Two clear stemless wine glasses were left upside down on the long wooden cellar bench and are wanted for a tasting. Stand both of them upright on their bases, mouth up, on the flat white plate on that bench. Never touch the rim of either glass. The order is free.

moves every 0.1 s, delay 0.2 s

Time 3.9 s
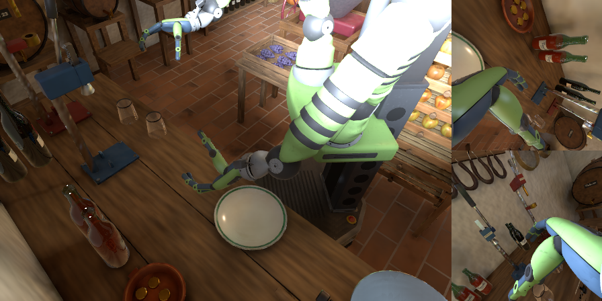C547 R441627479467545417406483528113t515477643i523605644m506605644e546547555 L473647381427505568531413539113t515523643i523395644m506395644e578548375

R493521486522490507500 L481504534504487485500
R493520486522490507500e488505478 L481503535504485486500
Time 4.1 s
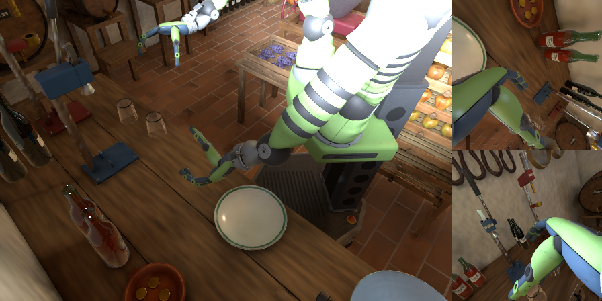C547 R440631476470553421405476520113t515477643i523605644m506605644e543548552 L469648386424509565521410537113t515523643i523395644m506395644e578547377

R493521485522490507500e488505475 L481502536504484488500
R493522485522490506500e488506474 L481502536504483489500
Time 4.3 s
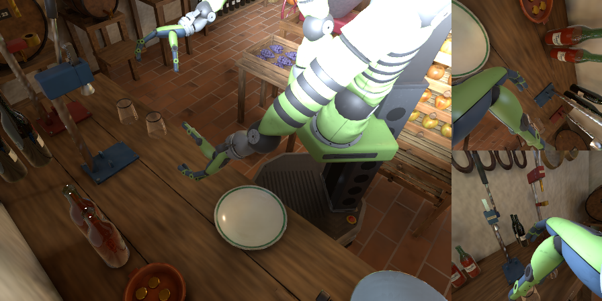C547 R439635474473562427405470511113t515477643i523605644m506605644e541549550 L466649391421515559510407536113t515523643i523395644m506395644e577547379

R493522485521490506500e488507474 L482501537503482491500e484503500
R493522486521490506500e489507473 L483500538502482493500e482505498
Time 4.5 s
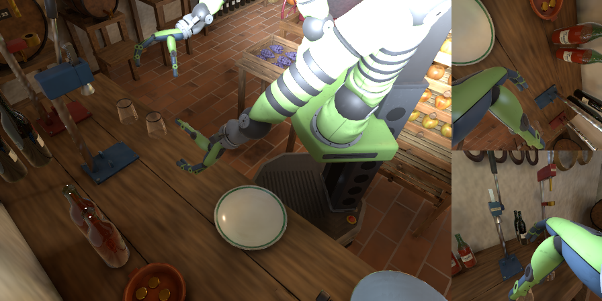C547 R438638473474568432406467504113t515477643i523605644m506605644e539550546 L463650395418518554502406535113t515523643i523395644m506395644e575547380

R494523486521490507500 L485498539503481496500
R493525485521490507500 L486497542503481498500
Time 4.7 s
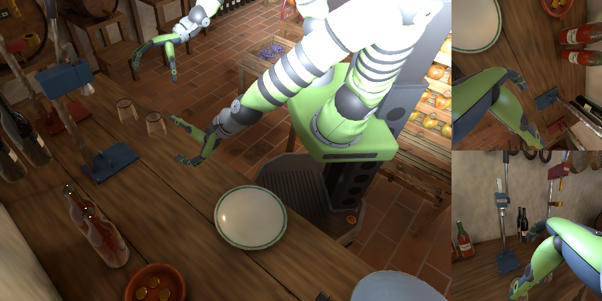C547 R436643470475577441407463491113t515477643i523605644m506605644e537551542 L459650401414523545491406532113t515523643i523395644m506395644e573547380

R493528484521490507500 L486495546504480500500
R493530482521490507500 L487494550505480502500
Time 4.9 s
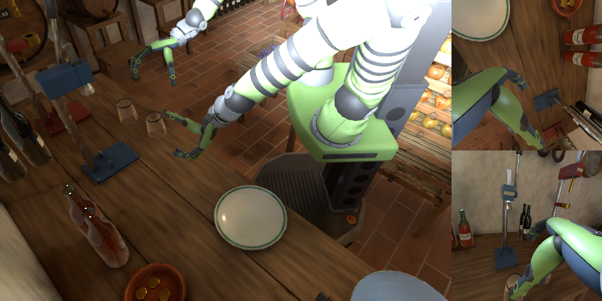C547 R435646469476581447409462484113t515477643i523605644m506605644e535552537 L456651406411526538486406530113t515523643i523395644m506395644e570548380

R492532482521490507500 L490493551506481504500
R493533482520491506500 L494493549506483505500
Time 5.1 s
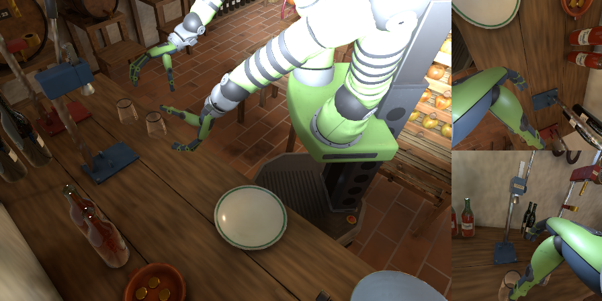C547 R433652466475587458412461472113t515477643i523605644m506605644e533554532 L453650414407526526481405526113t515523643i523395644m506395644e565549380

R494530485517492505500 L497494542506486505500
R496524489512494504500 L498496531504490504500
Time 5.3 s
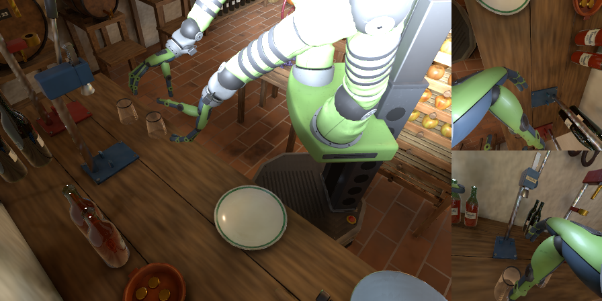C547 R432658463474591467416462462113t515477643i523605644m506605644e532556525 L451649421404524516480404521113t515523643i523395644m506395644e559551380

R497516493507496503500 L500497521503494503500
R499508496
